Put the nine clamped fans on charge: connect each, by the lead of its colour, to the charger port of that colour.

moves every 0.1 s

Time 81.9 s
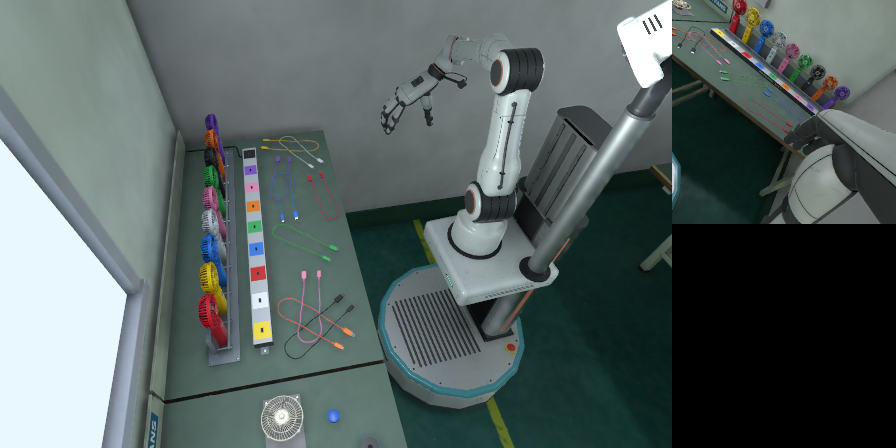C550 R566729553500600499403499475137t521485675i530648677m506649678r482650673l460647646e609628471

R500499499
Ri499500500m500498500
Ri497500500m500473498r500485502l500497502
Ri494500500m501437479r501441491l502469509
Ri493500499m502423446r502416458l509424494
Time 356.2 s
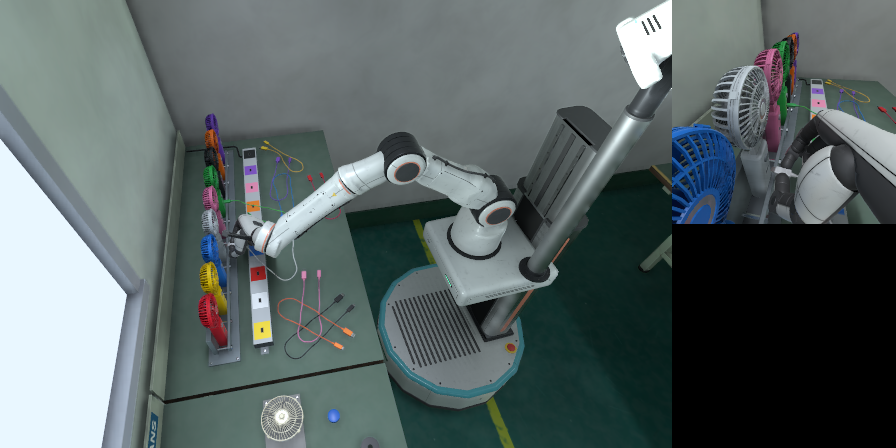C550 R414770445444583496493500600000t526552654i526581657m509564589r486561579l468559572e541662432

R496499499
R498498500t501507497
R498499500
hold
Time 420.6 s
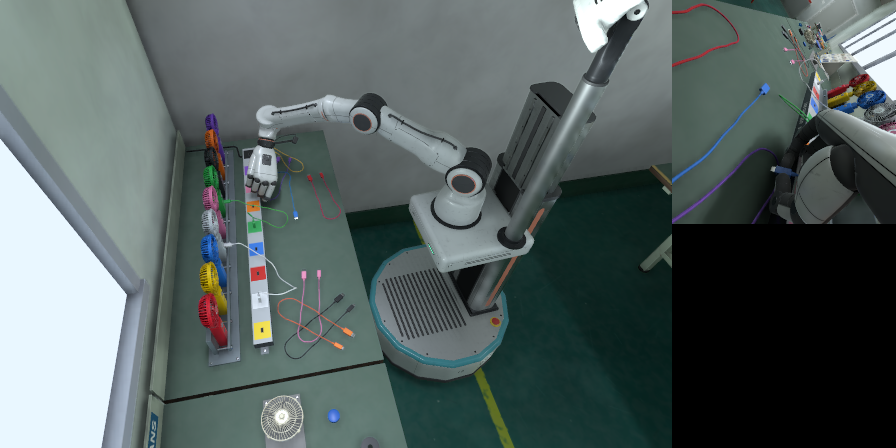C550 R428783516465593489519495402000t525552654i527580656m509562591r486558581l469559574e526687513

R505491500m500502498r500502498l500501498
R507486501t502510496i501491496m500502498
R508480502t501505498i500495498
R507473508501501501500r499502499
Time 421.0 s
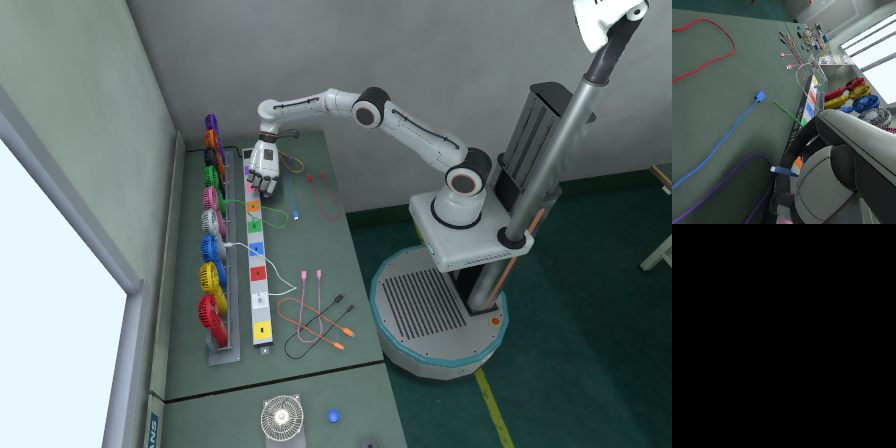C550 R430776517464593489519496402000t525552654i526580657m509564589r486560580l469560572e528682513

R506468515501502502500t501506497
R505461520502503504500
R504454522502504505500t502507497i501494497
R504451520500505506500
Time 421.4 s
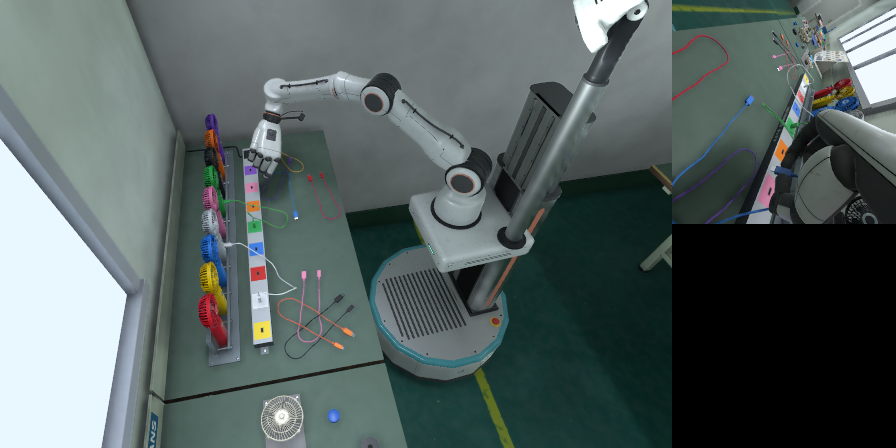C550 R431758527457590494514499401000t525552654i526580657m509564589r485561579l469560572e535671514

R504451518498506507500
R504450516495508509500t501506497i501495497
R504450514492509510500
R504455511490509510500t501507497i501494497
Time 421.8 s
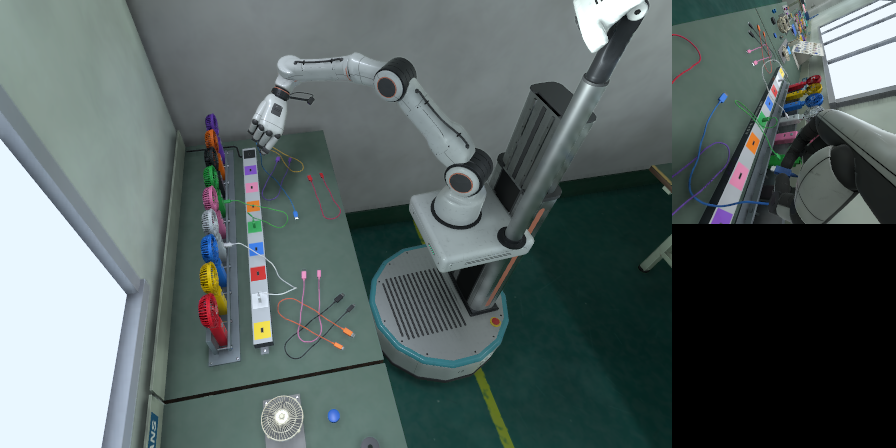C550 R432739533446584493503493400000t526552654i526581656m509564589r485561579l469560572e544660515

R503460508489509510500t501509496i501492496
R502464505488510511500t501510495i501491496
R503466504487510510500t502512495i502490495
R503468503487509510500t502513494i502489494
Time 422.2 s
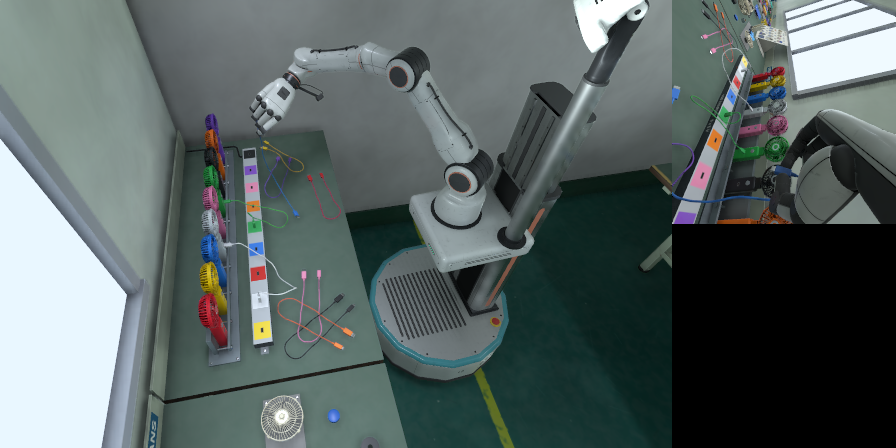C550 R432722536433573488490475404000t525552654i526580656m509564589r485561579l469560572e552652516

R502469503487509510500t502514493i502487493
R502469502487510510500
R502469501488510510500
R502469501488510511500
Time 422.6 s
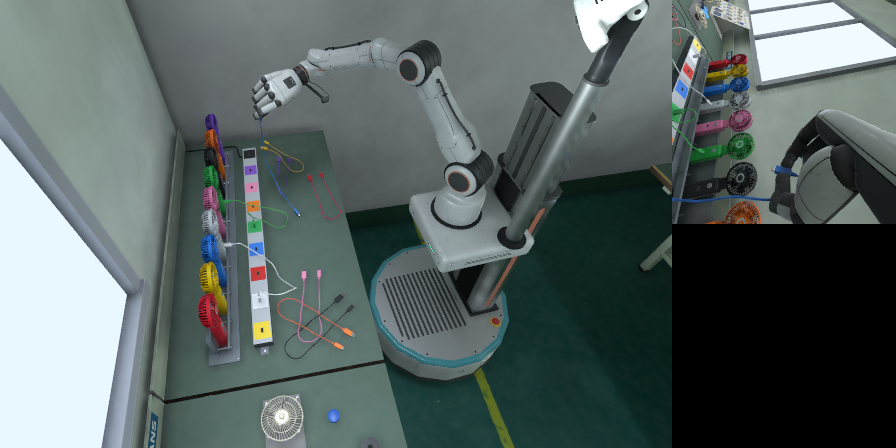C550 R431706537420558486480453414000t525553654i526580656m509564589r485561579l469560572e559646514

R502468501488510511500
R502467500488510510500
R502466499488510510500
R502467499488510511500
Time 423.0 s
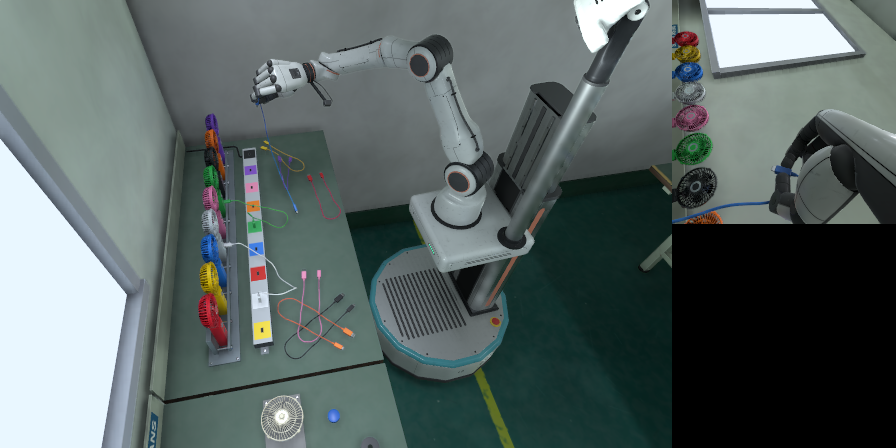C550 R432691538410543491476434428000t525553654i526580656m509564589r485561579l469560572e565641510

R502466499488510511500
R502465498489510511500
R502464497489510511500
R502463497489510512500
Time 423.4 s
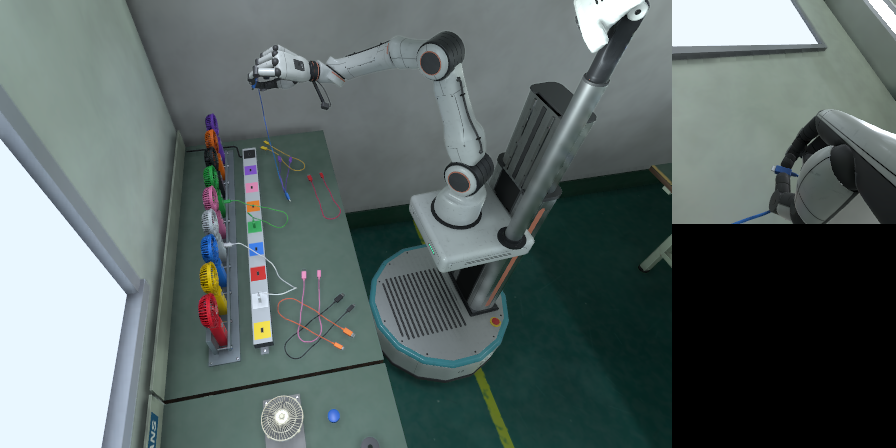C550 R432674539404527499478419445000t525553654i526580656m509564589r485561579l469560572e570636503

R503462496489510512500
R504461493489510512500
R506461491489509512500
R508461489488509512500
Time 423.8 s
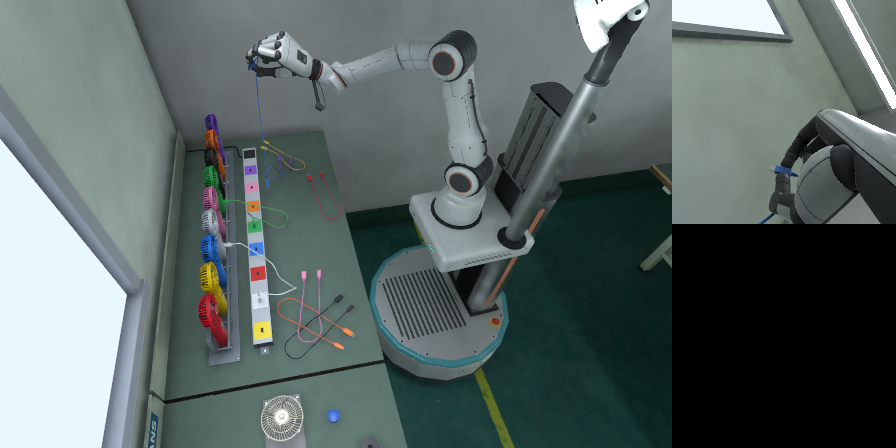C550 R434657537401511510486408464000t525553654i526580656m509564589r485561579l469560572e576631495

R509462487487509512500
R513464480487508511500
R517469474486507510500
R521474468485505509500
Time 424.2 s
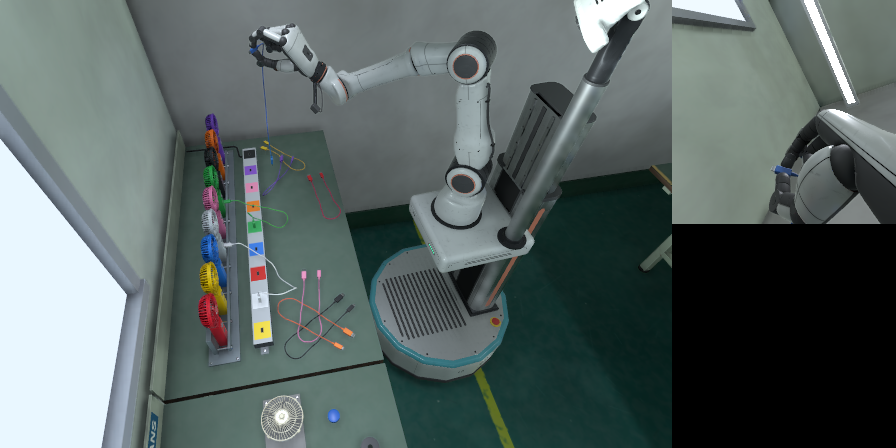C550 R439643530402500520496402483000t525553654i526580656m509564589r485561579l469560572e585627485

R523481464484504508500
R525489461483504506500
R526495460482502504500
R526500460482501503500
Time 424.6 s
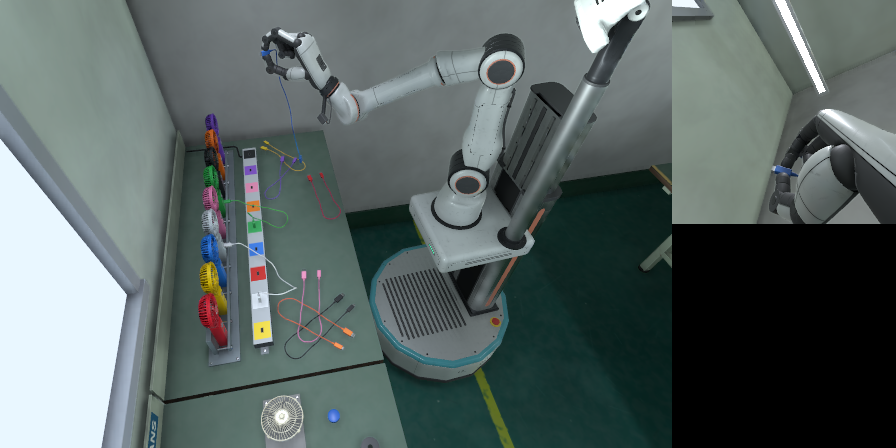C550 R452638512403498526505401513000t525553654i526580656m509564589r485561579l469560572e600625476

R525503460482500502500
R525506461482499501500
R525508462482497500500
R524510463482496499500
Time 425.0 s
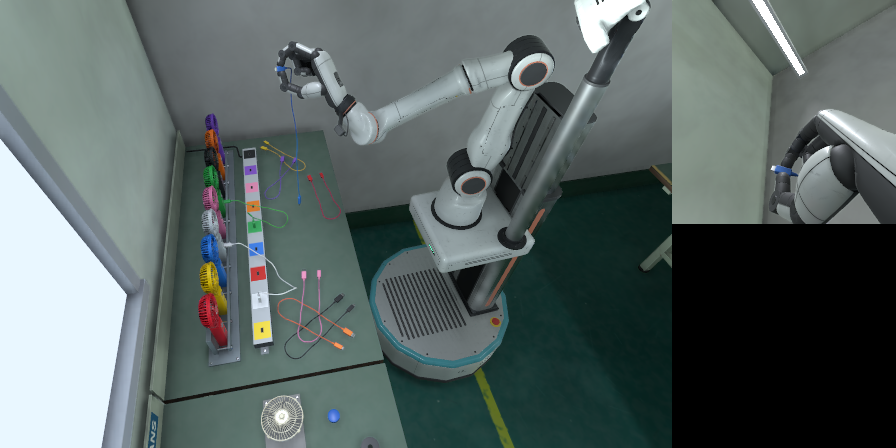C550 R463642496403504524506409540000t526553653i526580656m509564589r485561579l469560572e615626476

R521510465482496498500t501513494i503486493
R517512466482496497500
R511513467482495496500
R505514467483495494500
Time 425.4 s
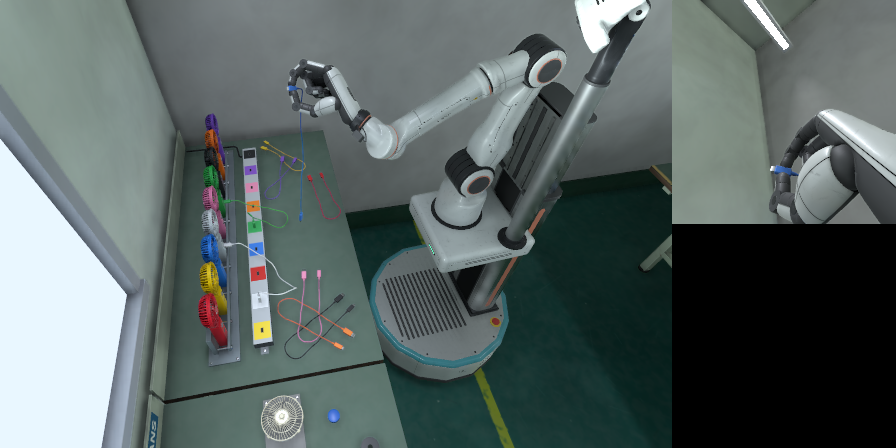C550 R470648481402514516499423564000t525553653i527580656m509564589r485561579l469560572e624628482

R501516467483496493500
R501518468484496492500
R503521470484496490500
R505524474484497489500
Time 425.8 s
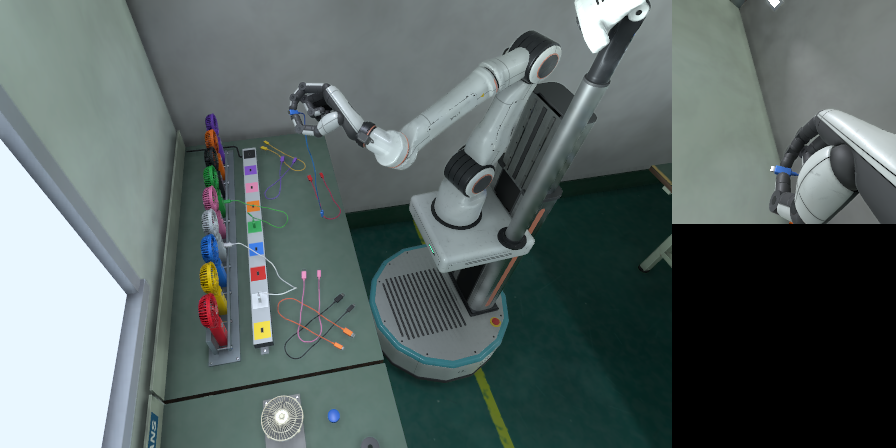C550 R472658466405530506487442581000t525553653i527580656m509564589r485561579l469560572e623628487

R506527477485498489500
R505529483486499488500
R504529488486501488500
R497527491486504488500
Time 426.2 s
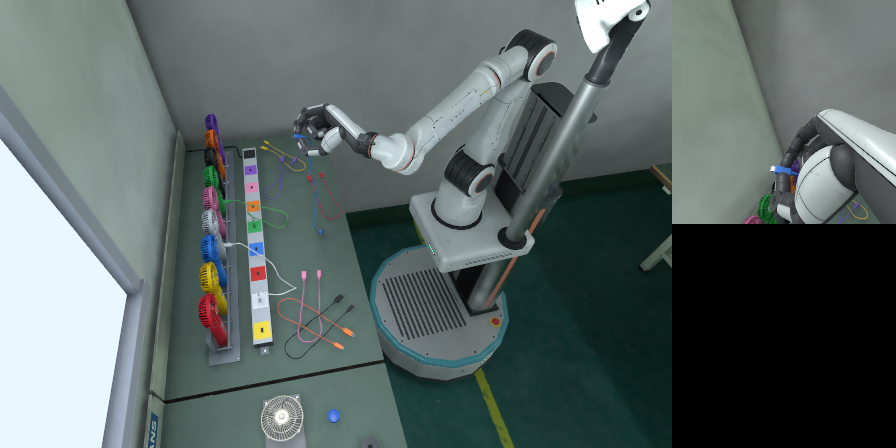C550 R474672459411546499480465591000t525553653i527580656m509564589r485561579l469560572e621628489

R488525491486505488500
R482524490487506487500
R478524489487507488500
R475526486487507488500
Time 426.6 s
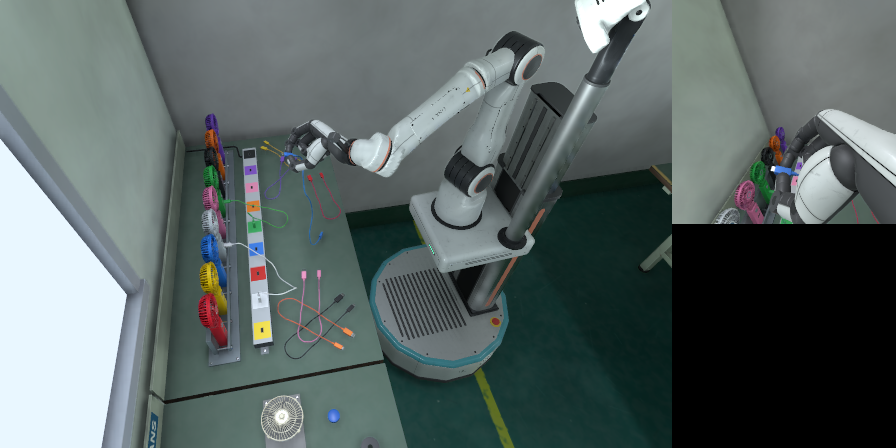C550 R468682454419559497485485598000t525553653i527580656m509564589r485561579l469560572e610625481

R473529484487507489500
R470531482488506490500
R469534481490505490500
R469535479494503491500
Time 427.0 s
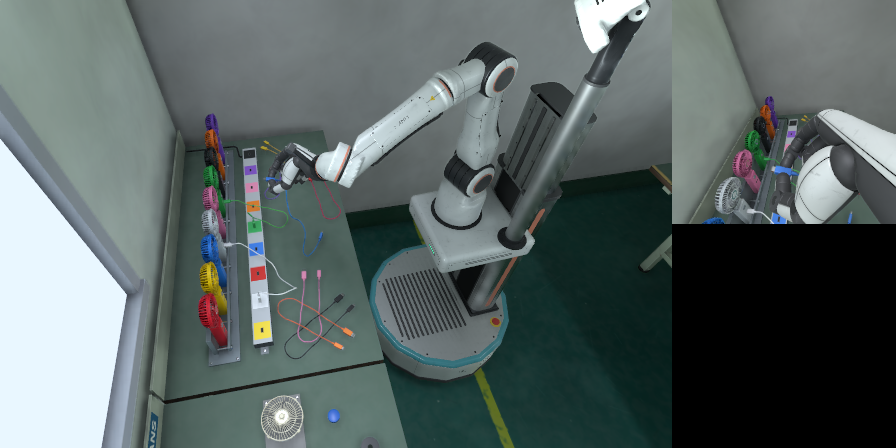C550 R454699444431572493495505600000t525553653i527580656m509564589r485561579l469560572e591626469

R470536479497501493500
R471537480500500495500
R473539480502499496500
R475540481502499497500
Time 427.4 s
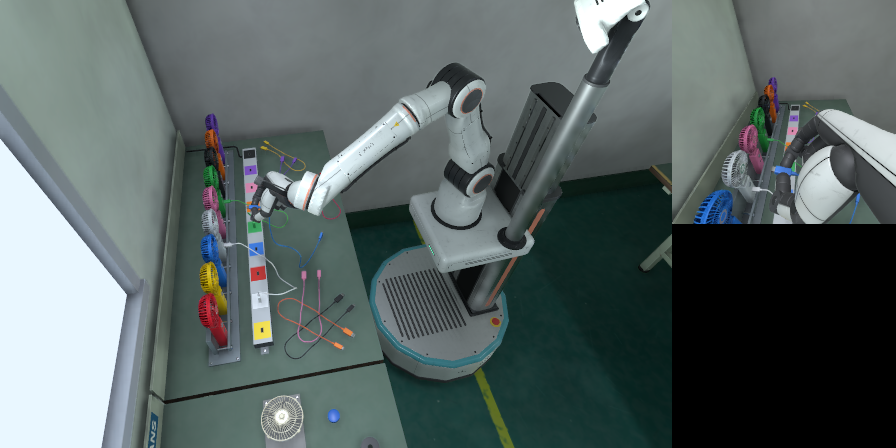C550 R441717435438578494496505600000t525553653i527580656m509564589r485561579l469560572e572632458

R477542482502498497500
R480543483503498497500
R482545485503499497500
R484545487503499497500
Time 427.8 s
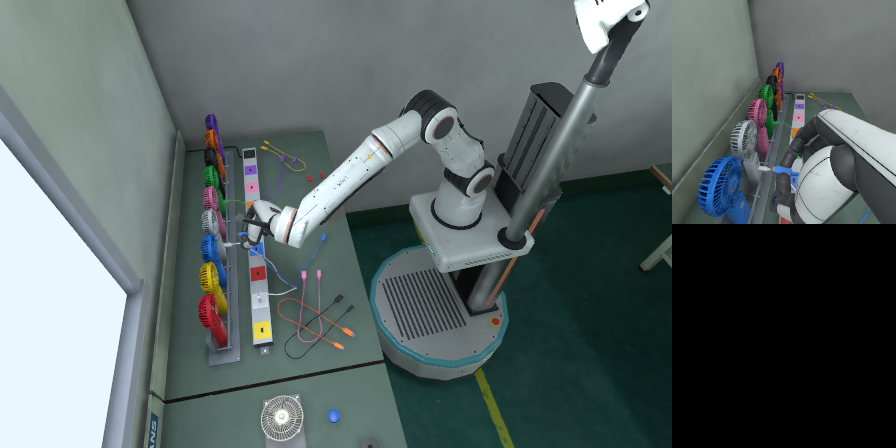C550 R432737427443582496496501600000t525553653i527580656m509564589r485561579l469560572e557643447

R485547488502498496500
R486548490502498497500
R487547493502499498500
R488543494502499498500
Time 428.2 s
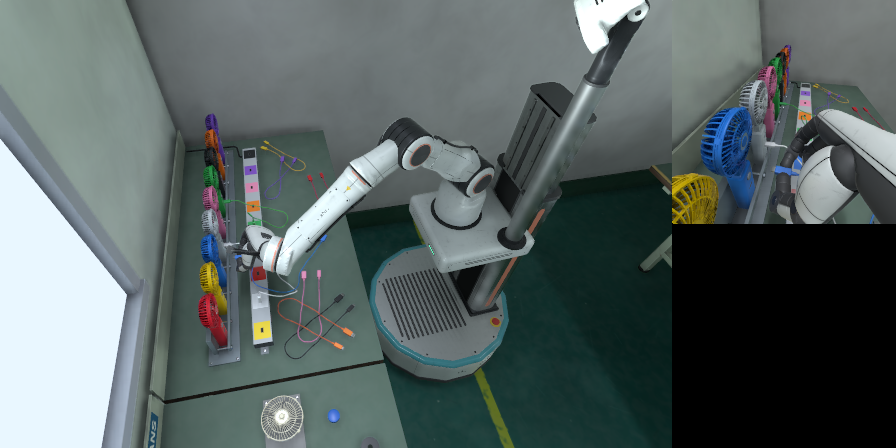C550 R426759423448585499495498600000t525553653i527580656m509564589r485561579l469560572e544657440

R490535496502500498500
R495519499t502513495i502486492
hold
hold
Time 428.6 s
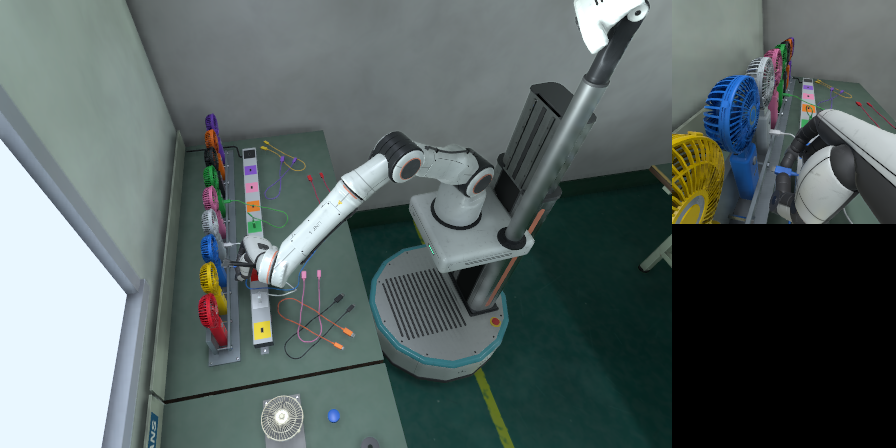C550 R424767422449586500495497600000t525553654i527580656m509564589r485561579l469560572e539664437

Rt502509497i501489495
Rt502505499i501493497
hold
hold
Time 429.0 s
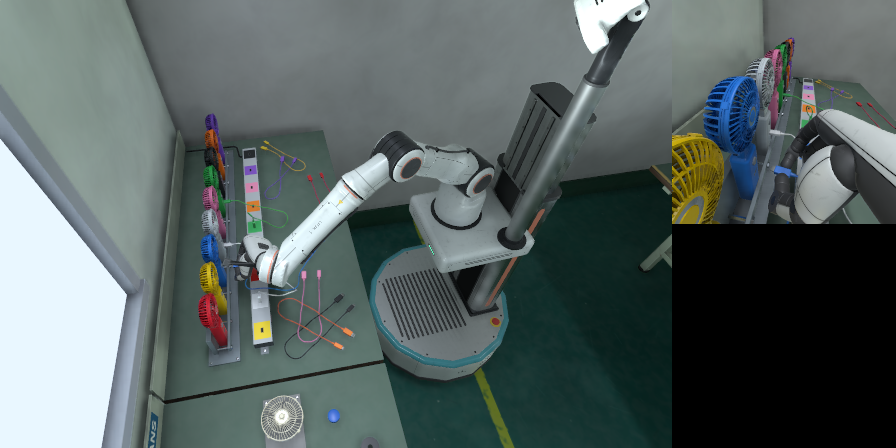C550 R424767422449586500495497600000t526552655i526581657m509564589r485561579l469560572e540664437

R500498502t500506497
hold
hold
hold
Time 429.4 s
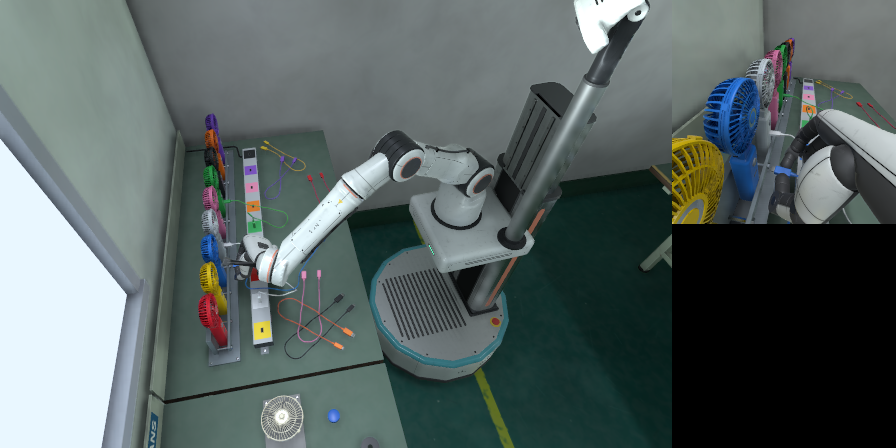C550 R424766422449586500495497600000t526552654i526581657m509564589r485561579l469560572e540664437

R498508500
R496516500
R497512500500500499500t501507497i501493496
Rt501506498
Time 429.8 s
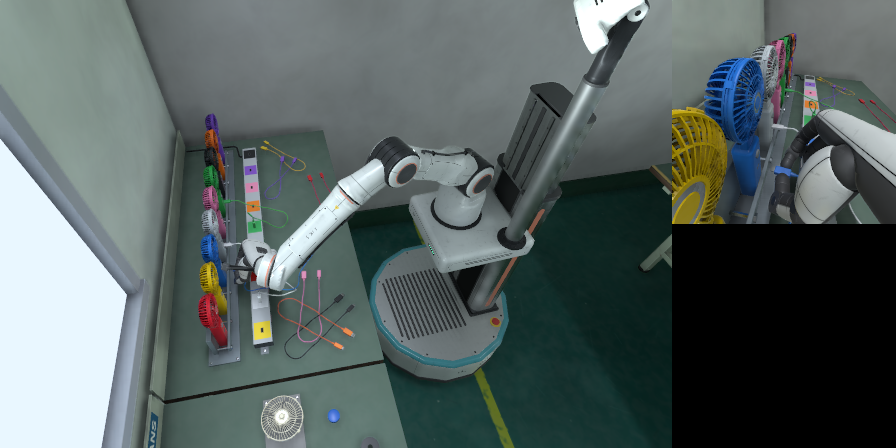C550 R423771422450586500495497600000t526552654i526581657m509564589r485561579l469560572e538668436

Rt501508497i501492495
Rt501506498i501493497
R500500501500500501500t501507497i501493496
R495499500498499503500
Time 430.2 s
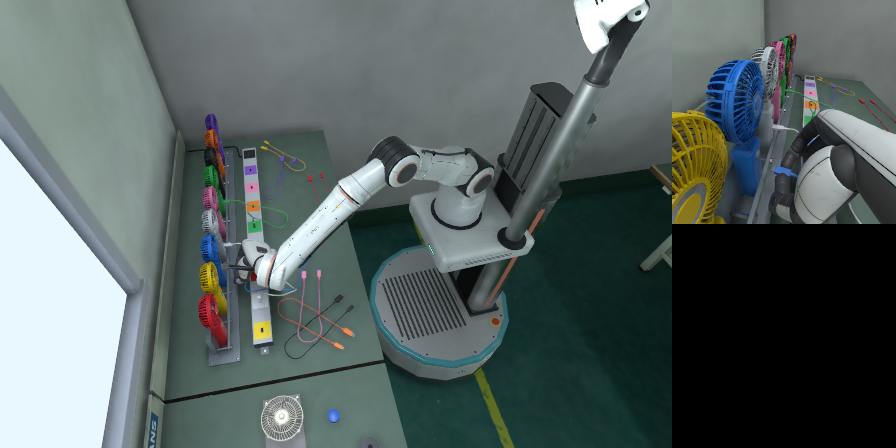C550 R423771422449586500495497600000t526552655i526580657m509564589r485561579l469560572e538668436

R491499499497497504500
R491498500t501508497i502491496
R494498500t501510496i502490495
R495498500t501509496i502491495
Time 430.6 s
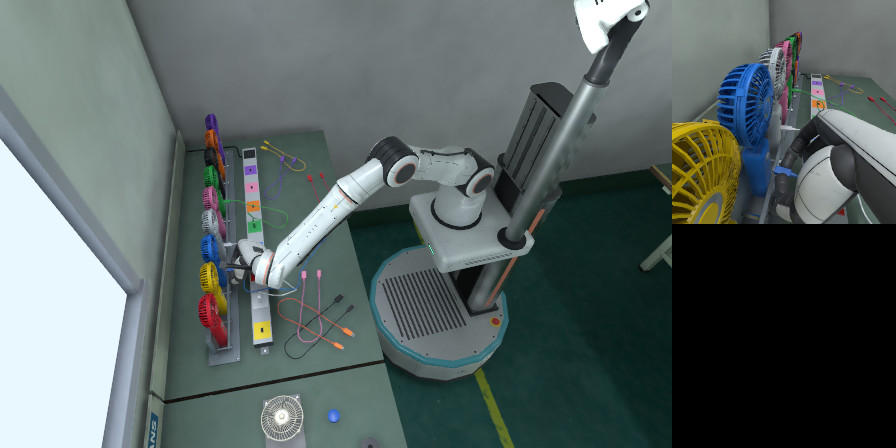C550 R418771421446584497492499600000t526552654i526580656m509564589r485561579l469560572e537668437

R497498500t501507497i501492496
R498500501
R499501501t501508497
R500499501
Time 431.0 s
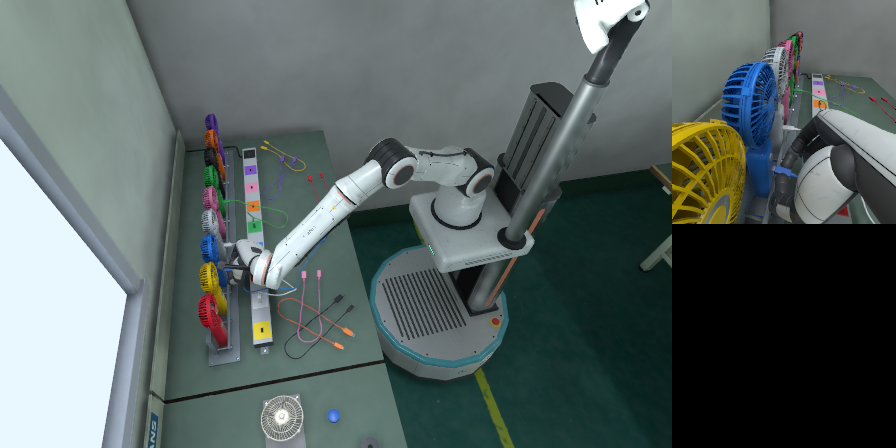C550 R417771421446584497492499600000t526552654i526580656m509564589r485561579l469560572e536669437

R500497500
R500498500
R499500501
R499500501
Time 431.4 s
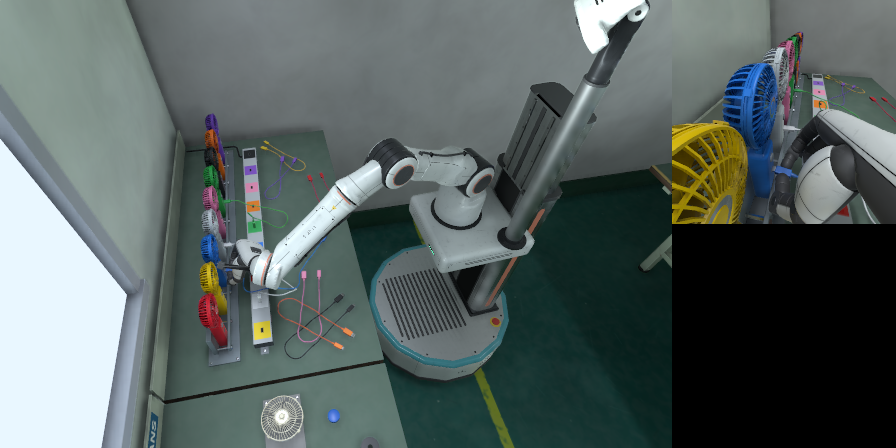C550 R417771421446584497492499600000t525552654i526580656m509564589r485561579l469560572e536669436

R499498500
R499498500t502510496i502490495
Rt502512495i502488494
R499499501t502514494i503487493
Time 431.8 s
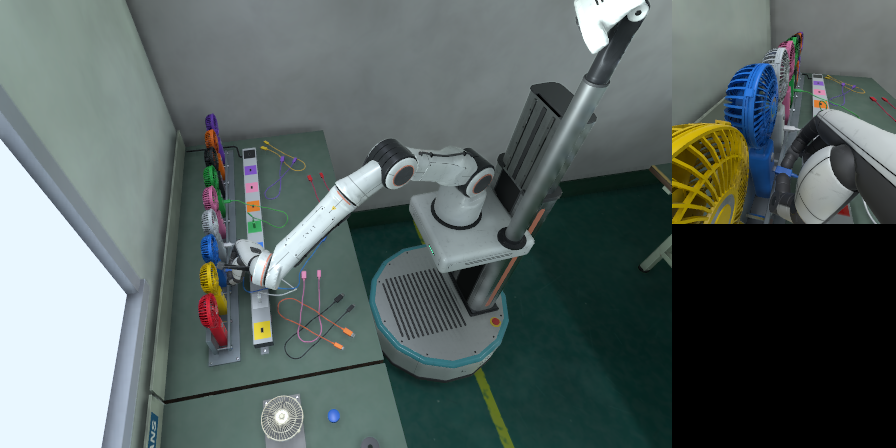C550 R417771420446584497492499600000t525552654i526580656m509564589r485561579l469560572e536670436

Rt503515493i503485492
Rt503517492i503484491
hold
Rt503516492
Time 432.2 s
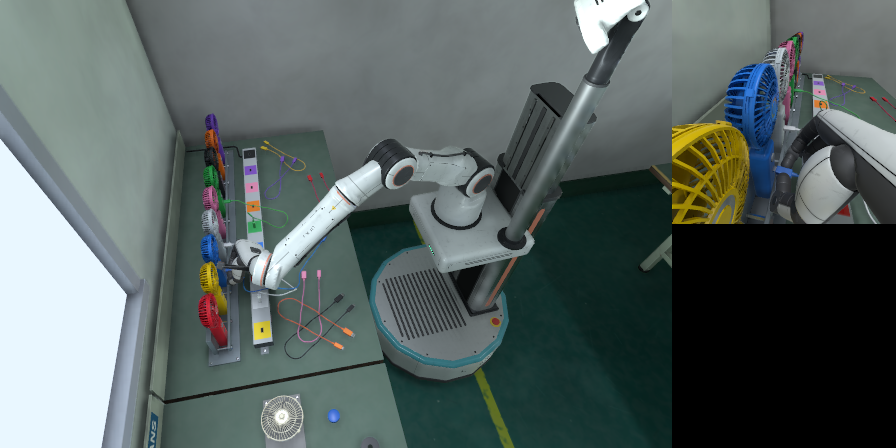C550 R417771420446584497492499600000t525553654i526580656m509564589r485561579l469560572e536670436

hold
hold
hold
hold
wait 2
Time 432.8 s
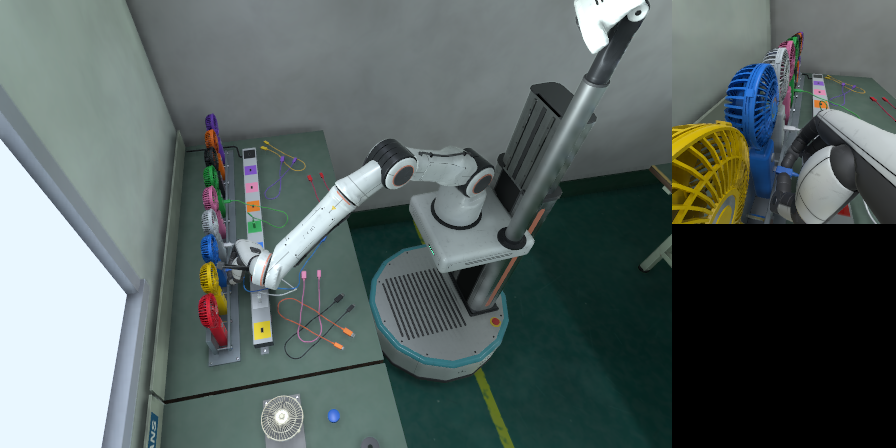C550 R417771420446584497492499600000t524554653i526580656m509564589r485561579l469560572e536670436

hold
hold
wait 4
R498498500t504519491i504480488
Rt505520491i505479487
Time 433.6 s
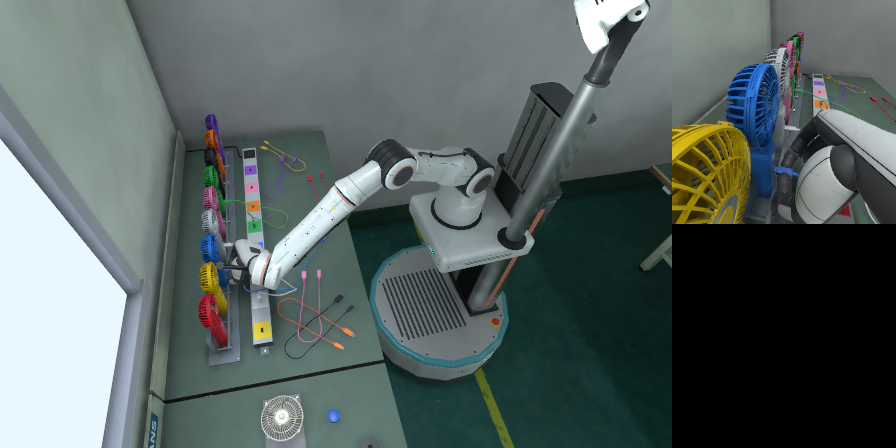C550 R416771420446584497492499600000t524554653i526581656m509564589r485561579l469560572e536670436

R497498500
R496498500
R496498500
R496498499
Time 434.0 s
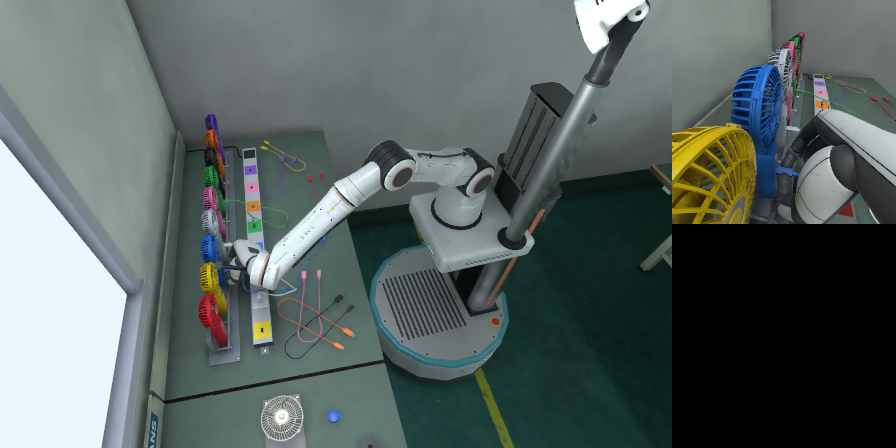C550 R415771420446584497492499600000t524554653i526580656m509564589r485561579l469560572e535671436

hold
R496498499
R495498499
R495498499
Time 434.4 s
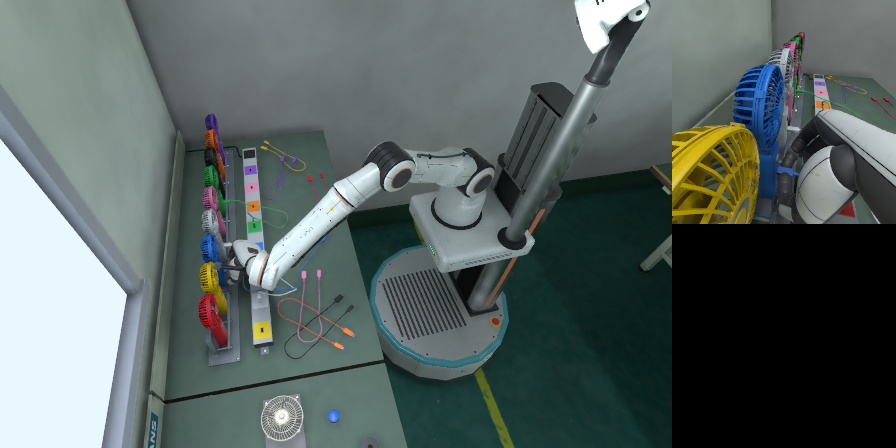C550 R415771420446584497492499600000t523554653i526581656m509564589r485561579l469560572e535672436

hold
hold
R495497498499502500500
R495497497499504500500
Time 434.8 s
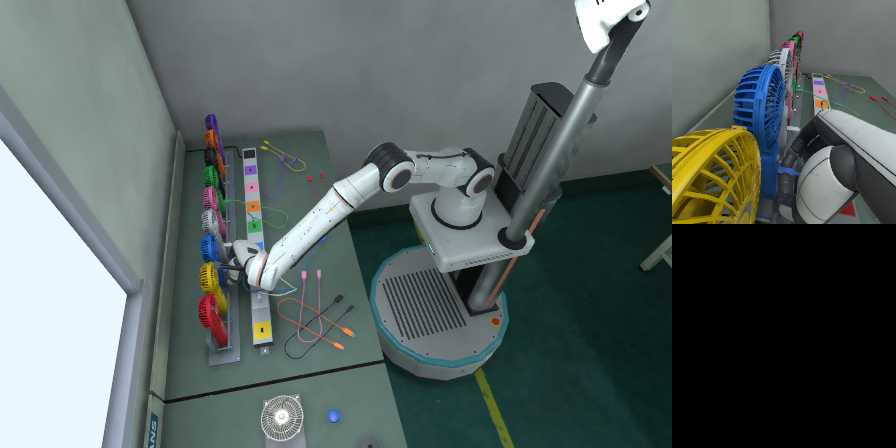C550 R415771420446584497494499600000t522554653i526581656m509564589r485561579l469560572e535672436

R495498497500504500500t505520490
R495498497500503500500
hold
hold
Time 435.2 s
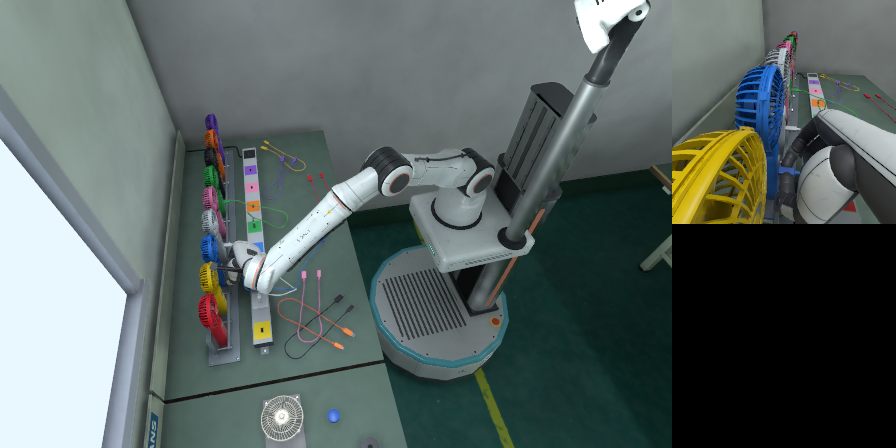C550 R414771420446584500499499600000t521556652i526581656m509564589r485561579l469560572e534675435

hold
R499497498t503510496i502488494
R501497499t501500500i500499500
R501498499t500499500i500501500
R501498499t500498500
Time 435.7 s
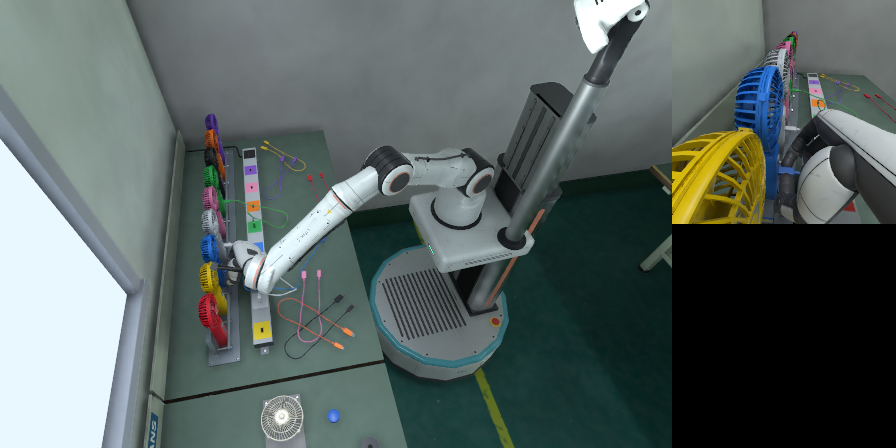C550 R415770420446584499498500600000t520554652i525584657m509564589r485561579l469560572e534674435

R501497499t500498499i500500499
R502496500t500497500i500501499
R503494500t502494501i500504499m500498506r500498505l501498504
R504492500t503494502i500504499m500497510l500498504
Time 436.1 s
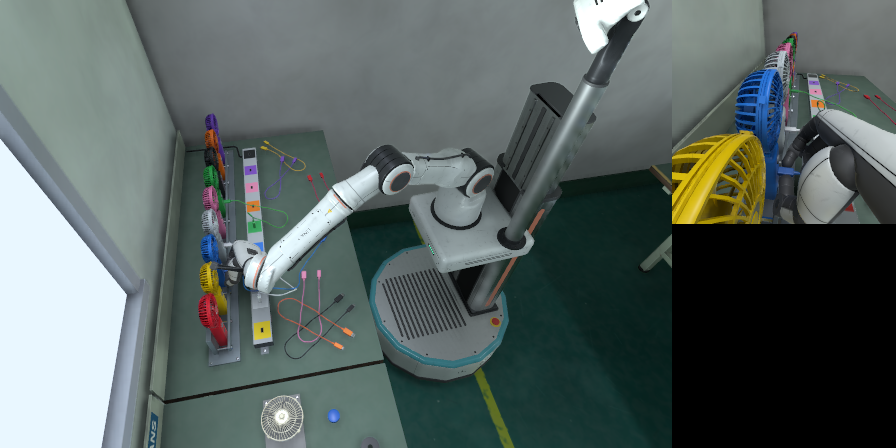C550 R415769419446584499498500600003t521551652i525587657m509564590r485561580l469559573e535673435

R507488500t503495502m500498512r500497510l501497508
R511483501t502497502i500501500m500500509r500499506l500499505
R519479502t501498501i500499500m500501506r500500505l500500504
R527478503m500500503r500500503l501500502
